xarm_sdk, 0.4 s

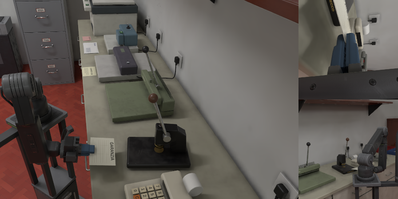R 318 -7 79, 77 62 -16, 13 9 99, 1. Camera 838 -513 819, -39 73 -57, 86 50 5
arm.set_servo_cartesian([318.1, -7.3, 78.6, 99.1, -0.4, 129.1])
arm.set_gripper_position(5)

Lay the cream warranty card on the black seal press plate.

arm.set_servo_cartesian([367.3, 66.6, 102.7, 105.9, -0.3, 125.7])
arm.set_gripper_position(2)
